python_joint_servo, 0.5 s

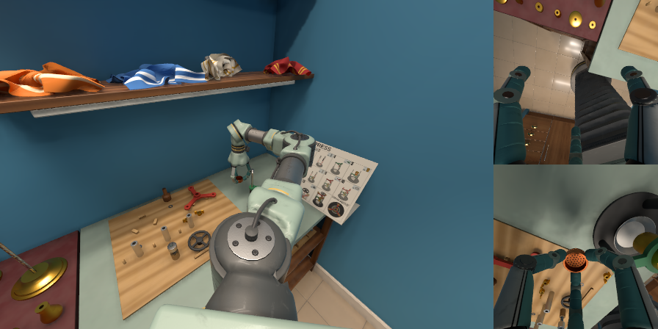R joints 93 113 -96 78 -123 105 -17, 138 -750 136, 0 0 -100, -64 77 0, 33, tips 0 -25 146, 21 12 145, -21 12 146. L joints 111 9 -88 90 -108 116 -47, 451 -29 325, 0 0 -100, 0 -100 0, 142, tips 0 82 147, 71 -41 147, -71 -41 147. Torso joints 375. Base. Head -84 32. Camera 33 -93 632, 9 -84 -53, -99 -10 0
right.servo_j([1.617, 1.976, -1.667, 1.369, -2.150, 1.824, -0.304])
right.gripper.move(0.033)
right.move_thumb(0.000, -0.025, 0.146)
right.move_index(0.021, 0.012, 0.145)
right.move_middle(-0.021, 0.012, 0.146)
left.servo_j([1.932, 0.157, -1.541, 1.567, -1.892, 2.030, -0.817])
left.gripper.move(0.142)
left.move_thumb(0.000, 0.082, 0.147)
left.move_index(0.071, -0.041, 0.147)
left.move_middle(-0.071, -0.041, 0.147)
torso.move(0.375)
base.move(0.000, 0.000, 0.000)
head.move(-1.466, 0.560)

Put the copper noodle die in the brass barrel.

right.servo_j([1.366, 2.195, -1.321, 1.381, -2.163, 2.059, -0.612])
right.gripper.move(0.018)
right.move_thumb(0.000, -0.010, 0.140)
right.move_index(0.004, 0.002, 0.136)
right.move_middle(-0.003, 0.001, 0.136)
left.servo_j([1.925, 0.158, -1.543, 1.572, -1.895, 2.025, -0.812])
torso.move(0.379)
